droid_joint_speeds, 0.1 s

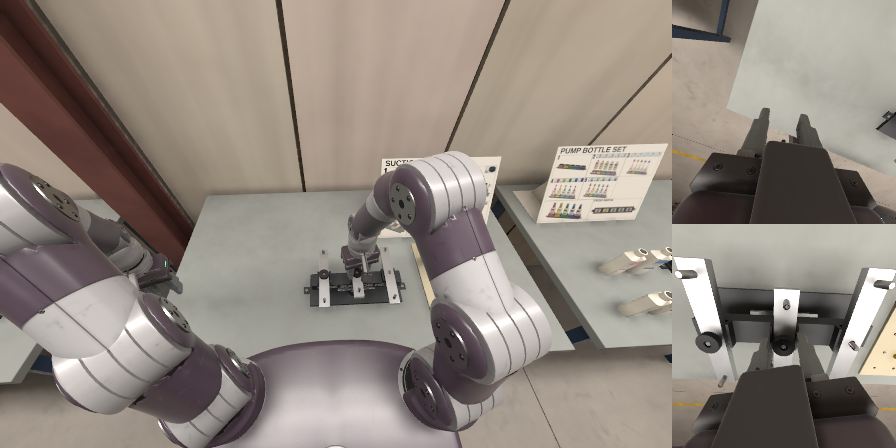R joints -19 13 34 108 1 25 4, 363 -84 120, -1 1 -100, 23 -97 -1, 37. L joints 43 15 11 118 0 35 -26, 297 414 189, -1 0 -100, 30 -96 0, 40. Torso joints 763. Base. Camera 18 -2 783, 63 -3 -78, -5 -100 0

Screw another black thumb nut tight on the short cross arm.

[0.02, 0.01, 0.01, -0.01, 0.03, 0.00, -2.01, 0.61, 0.00, 0.00, 0.00, 0.00, 0.00, 0.00, 0.00, 0.57, 0.000, 0.000, 0.000, 0.00]
